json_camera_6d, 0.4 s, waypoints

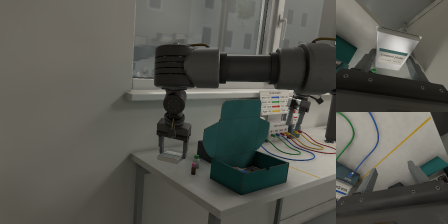R 562 58 1356, -22 96 17, 9 19 -98, 75. L 18 145 1076, -2 88 48, -94 -18 29, 76. Base. Camera 1248, 7 -98 -18
{"right": {"position": [0.562, 0.058, 1.356], "rotation": [0.972, 0.201, 0.126, 0.087, 0.191, -0.978], "gripper": 0.075}, "left": {"position": [0.018, 0.145, 1.076], "rotation": [-0.345, 0.439, -0.830, -0.938, -0.184, 0.292], "gripper": 0.076}, "base": [0.000, 0.000, 0.000]}

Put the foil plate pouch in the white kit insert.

{"right": {"position": [0.562, 0.058, 1.356], "rotation": [0.972, 0.201, 0.126, 0.087, 0.191, -0.978], "gripper": 0.075}, "left": {"position": [0.080, 0.150, 1.035], "rotation": [-0.816, 0.279, -0.507, -0.563, -0.179, 0.807], "gripper": 0.073}, "base": [0.000, 0.000, 0.001]}
